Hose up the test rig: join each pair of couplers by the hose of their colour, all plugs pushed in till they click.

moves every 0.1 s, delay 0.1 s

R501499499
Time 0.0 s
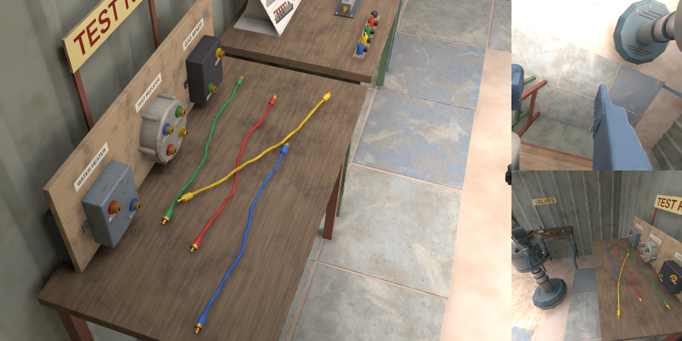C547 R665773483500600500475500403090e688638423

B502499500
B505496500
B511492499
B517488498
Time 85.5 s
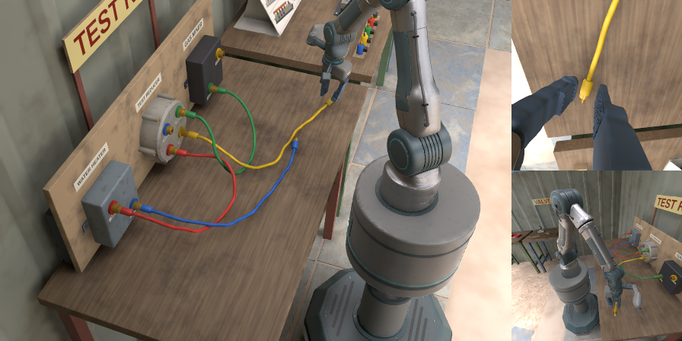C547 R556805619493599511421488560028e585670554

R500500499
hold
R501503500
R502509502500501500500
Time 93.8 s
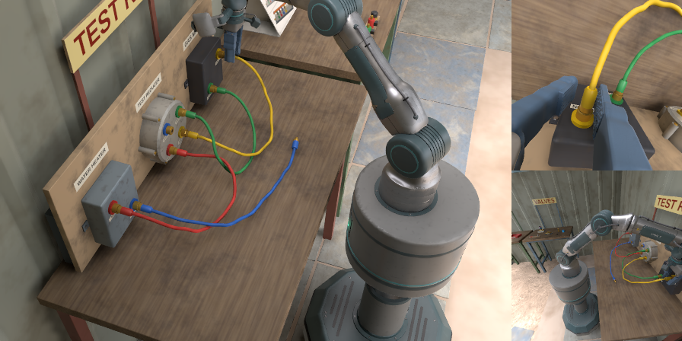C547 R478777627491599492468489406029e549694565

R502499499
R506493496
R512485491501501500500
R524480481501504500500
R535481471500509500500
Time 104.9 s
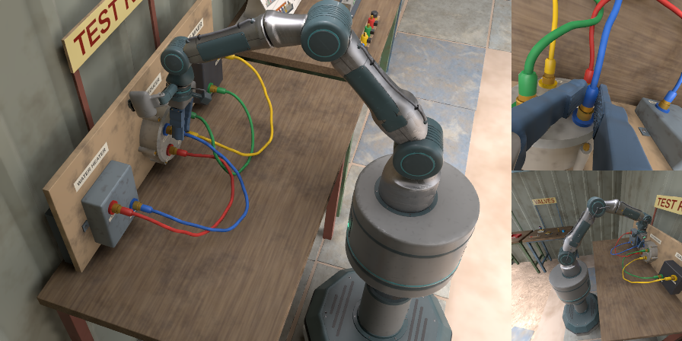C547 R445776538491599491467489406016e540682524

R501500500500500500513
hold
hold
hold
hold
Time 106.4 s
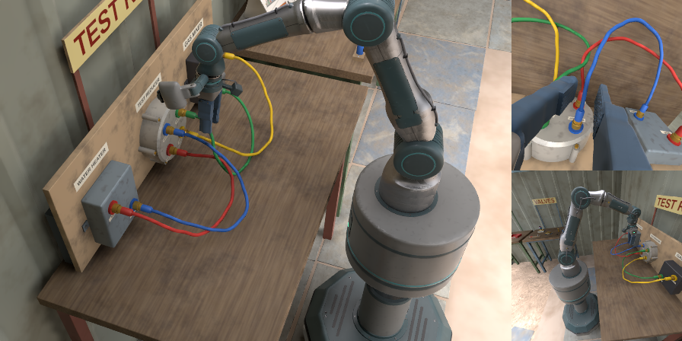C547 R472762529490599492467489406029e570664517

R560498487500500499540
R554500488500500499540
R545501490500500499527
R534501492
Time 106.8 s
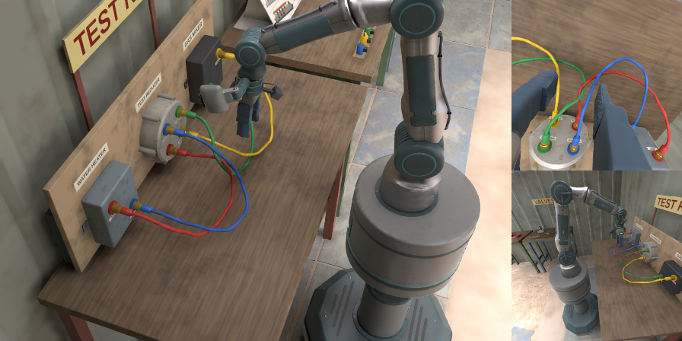C547 R495761524490599492467489406069e590659513

R525501494
R515501497
R507501499
hold
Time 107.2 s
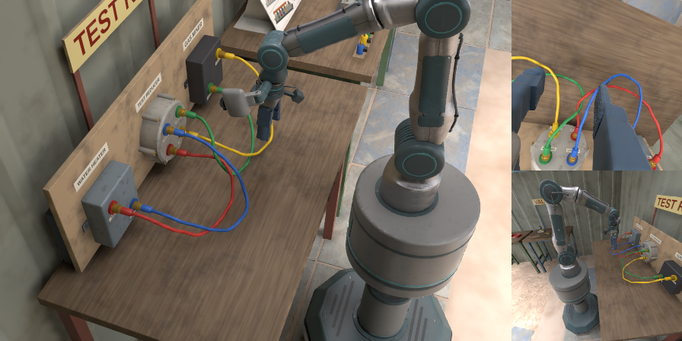C547 R504761522490599492467489406070e596659512

hold
hold
hold
hold
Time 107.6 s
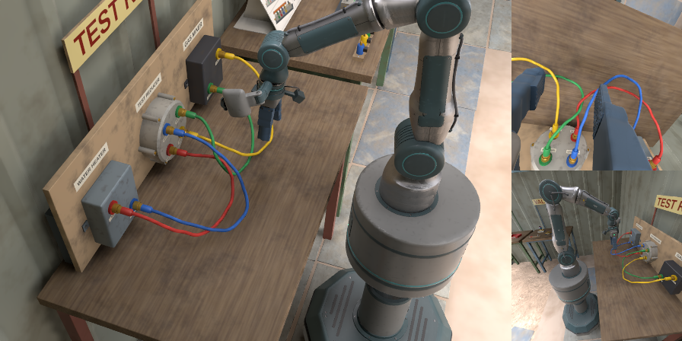C547 R504761522491599492467489406070e596659512

hold
hold
hold
hold
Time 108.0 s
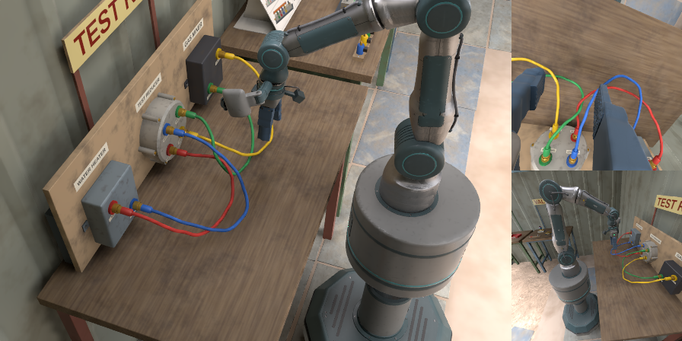C547 R504761522491599492467489406070e596659512

hold
hold
hold
hold
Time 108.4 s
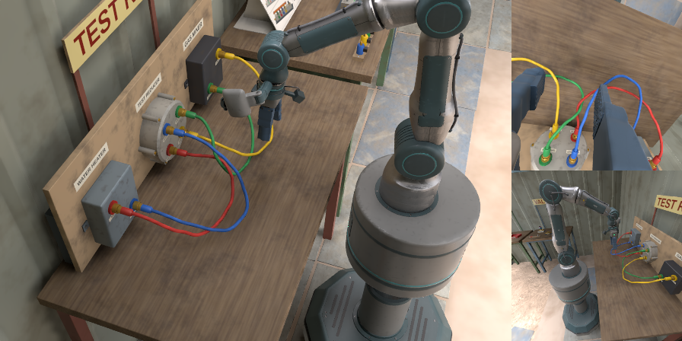C547 R504761522491599492467489406070e596659512

done
